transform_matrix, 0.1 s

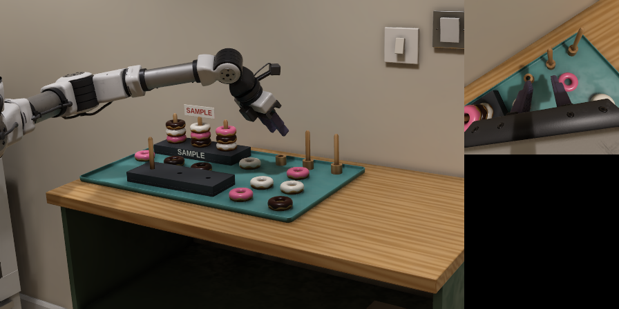R 964 -73 117, 61 -5 -79, -8 -100 0, 36. Camera -260 -1463 624, 59 76 -29, 78 -62 -5
matrix: 0.789 -0.076 0.610 0.964 -0.058 -0.997 -0.049 -0.073 0.612 0.003 -0.791 0.117; gripper: 0.036

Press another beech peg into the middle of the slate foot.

matrix: 0.780 -0.119 0.614 0.993 -0.091 -0.993 -0.077 -0.095 0.619 0.004 -0.786 0.110
